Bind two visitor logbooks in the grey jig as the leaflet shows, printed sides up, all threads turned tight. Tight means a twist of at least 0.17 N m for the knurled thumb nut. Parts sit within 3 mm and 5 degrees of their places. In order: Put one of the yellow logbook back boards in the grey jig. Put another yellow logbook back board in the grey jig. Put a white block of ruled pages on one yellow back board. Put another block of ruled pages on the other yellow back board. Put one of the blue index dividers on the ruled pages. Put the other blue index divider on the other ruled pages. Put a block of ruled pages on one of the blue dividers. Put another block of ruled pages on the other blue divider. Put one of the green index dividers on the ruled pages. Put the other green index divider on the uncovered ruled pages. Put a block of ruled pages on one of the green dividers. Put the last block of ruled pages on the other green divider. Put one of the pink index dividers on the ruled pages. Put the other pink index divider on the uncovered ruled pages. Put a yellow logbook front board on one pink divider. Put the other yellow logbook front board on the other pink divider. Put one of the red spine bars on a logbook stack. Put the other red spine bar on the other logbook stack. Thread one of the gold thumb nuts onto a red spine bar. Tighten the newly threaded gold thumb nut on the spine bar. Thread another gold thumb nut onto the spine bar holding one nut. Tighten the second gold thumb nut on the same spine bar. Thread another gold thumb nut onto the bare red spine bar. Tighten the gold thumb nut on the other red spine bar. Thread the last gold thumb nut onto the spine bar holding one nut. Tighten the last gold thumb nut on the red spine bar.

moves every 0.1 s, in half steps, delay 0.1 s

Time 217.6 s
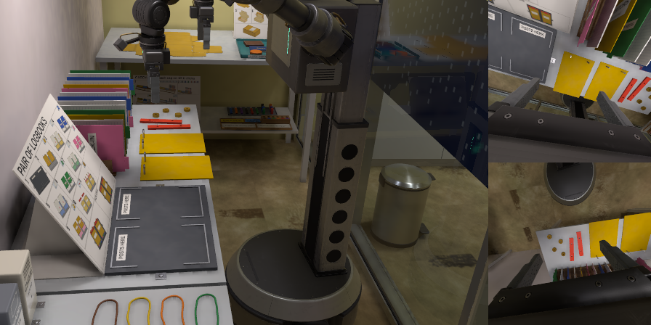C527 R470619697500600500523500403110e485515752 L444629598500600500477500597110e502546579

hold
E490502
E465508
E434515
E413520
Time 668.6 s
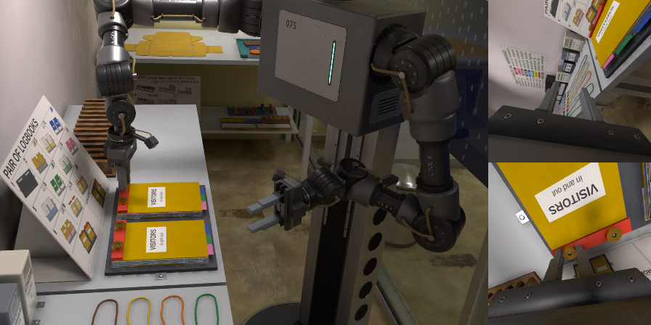C527 R429680561500600500493500400024e418574609 L510661497419510443508600505040e619666509

hold
R502500501500508500500
R502500501500546500500
R500500500500586500500
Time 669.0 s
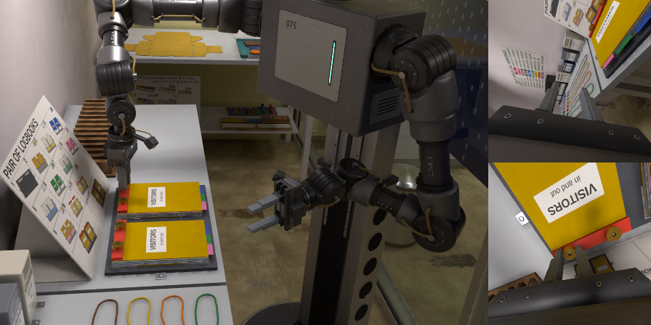C527 R429680561500600500479500402023e418575609 L510661497419510443508600505040e619666509

R500500500500606500500
R500500500500612500500
R500500500500612500500
R500500500500612500500
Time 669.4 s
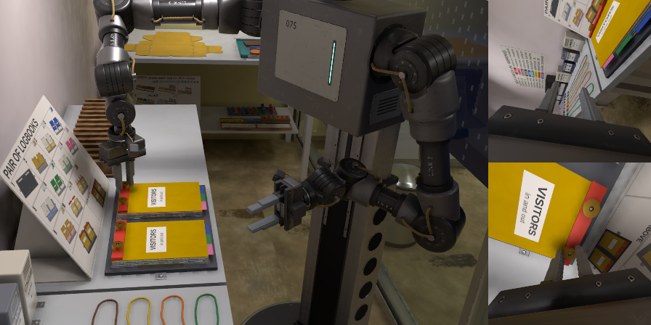C527 R429680561500600500415500447023e418579611 L510661497419510443508600505040e619666509

R500500500499612502500
R500500500499612502500
R500500500500614500500e500510504
R500500500500612500500
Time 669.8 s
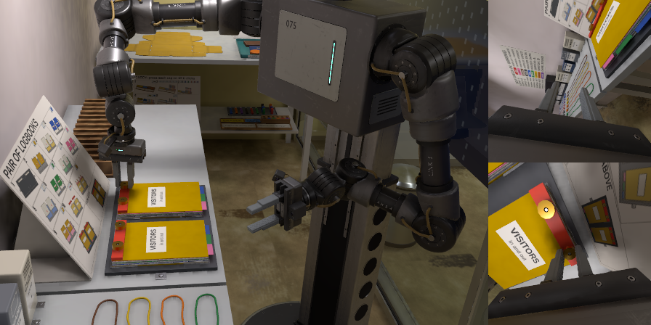C527 R429681561500600500407500537023e418582613 L510661497419510443508600505040e619666509

R500500500499614502500
R500500500499612502500
R502500501500612500500e501512503
R502500501500612500500
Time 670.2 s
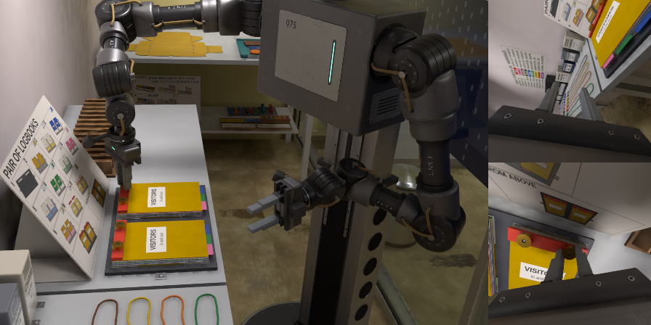C527 R429681561500600500454500589023e418585614 L510661497419510443508600505040e619666509

R502500501500614500500
R502500501500612500500
R500500500500614500500e500508504
R500500500500614500500e499492497
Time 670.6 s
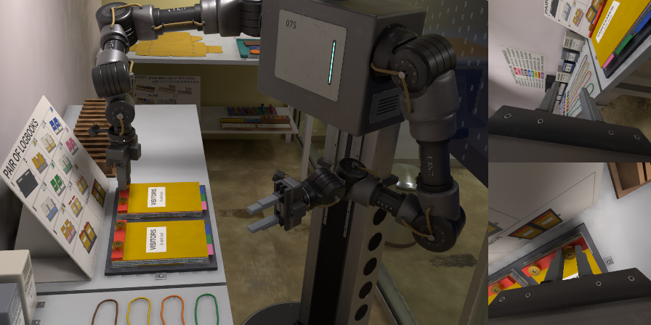C527 R429681561500600500545500589023e418588615 L510661497419510443508600505040e619666509

R500500500499612502500e499490497
R500500500499612502500
R500500500500612500500e500502500
R500500500500612500500e499492497
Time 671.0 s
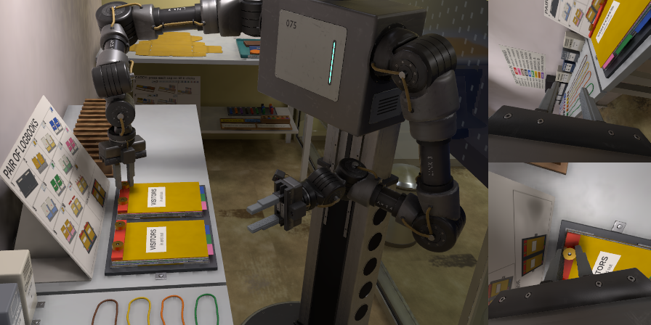C527 R429681561500600500596500528022e418587615 L510661497419510443508600505040e619666509

R500500500499614502500
R500500500499612502500
R500500500499614502500e500506504
R500500500500612500500
